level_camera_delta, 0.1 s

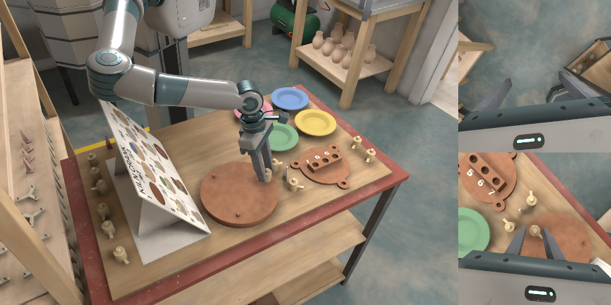R 104 750 676, 23 97 -11, -44 0 -90, 44. L 631 654 1605, 0 100 0, -16 0 -99, 128. Base. Camera 1640, 0 70 71, 100 1 0

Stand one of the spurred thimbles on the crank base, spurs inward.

R500488500500500500500 L500500500 B500500500
